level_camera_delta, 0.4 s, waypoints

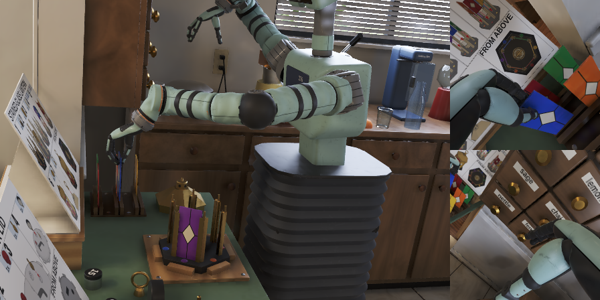R -42 201 1822, 0 100 0, -97 0 -24, 81, tips 13 -10 103, 18 89 104, 3 90 105. L -231 498 1405, 0 100 0, 99 0 17, 0, tips 13 -34 104, 18 -46 105, 4 -45 105. Base. Camera 649, 3 30 95, 99 -11 0

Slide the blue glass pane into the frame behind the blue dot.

R500500500t500500500i500500500 L537436449500500500500t500492497i499505498m500504498 B500500500
